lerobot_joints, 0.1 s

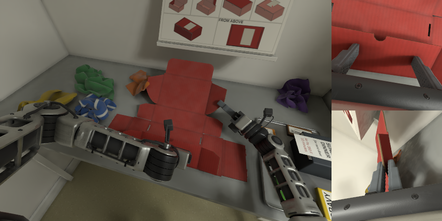R joints 8 17 -7 79 122 -42 -57, 542 -144 944, 70 70 12, 54 -42 -73, 7. L joints 56 24 -101 120 15 -88 93, 356 22 876, 57 -9 -82, -18 -98 -2, 100. Torso joints 487. Base. Head 9 49. Camera 116 12 1357, 65 10 -75, 15 -99 0
{"right_j1.pos": 8.3, "right_j2.pos": 16.5, "right_j3.pos": -7.5, "right_j4.pos": 79.2, "right_j5.pos": 121.8, "right_j6.pos": -42.5, "right_j7.pos": -56.6, "right_grip.pos": 7, "left_j1.pos": 55.6, "left_j2.pos": 23.7, "left_j3.pos": -101.2, "left_j4.pos": 120.3, "left_j5.pos": 14.8, "left_j6.pos": -88.3, "left_j7.pos": 92.6, "left_grip.pos": 91, "t1.pos": 486.9, "forward.pos": 0.0, "left.pos": 0.0, "turn_left.pos": 0.0, "pan.pos": 8.6, "tilt.pos": 48.7}

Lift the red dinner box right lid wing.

{"right_j1.pos": 13.9, "right_j2.pos": 24.0, "right_j3.pos": -13.9, "right_j4.pos": 78.8, "right_j5.pos": 118.0, "right_j6.pos": -45.4, "right_j7.pos": -46.7, "right_grip.pos": 7, "left_j1.pos": 55.1, "left_j2.pos": 24.0, "left_j3.pos": -101.3, "left_j4.pos": 119.3, "left_j5.pos": 15.1, "left_j6.pos": -87.0, "left_j7.pos": 92.9, "left_grip.pos": 91, "t1.pos": 486.5, "forward.pos": 0.1, "left.pos": 0.1, "turn_left.pos": 0.0, "pan.pos": 8.6, "tilt.pos": 48.6}
